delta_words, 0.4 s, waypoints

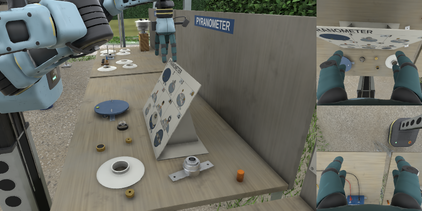R -306 256 224, 0 100 0, -21 0 98, 112, tips 19 -66 131, 19 66 131, -19 66 131, -19 -66 131. L 21 176 863, 0 100 0, 21 0 -98, 112, tips 19 66 131, 19 -66 131, -19 -66 131, -19 66 131. Base. Camera 498, -1 41 91, 100 3 0

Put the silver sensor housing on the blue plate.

R away 1 tipaway 0 L away 1 tipaway 0 B502455452
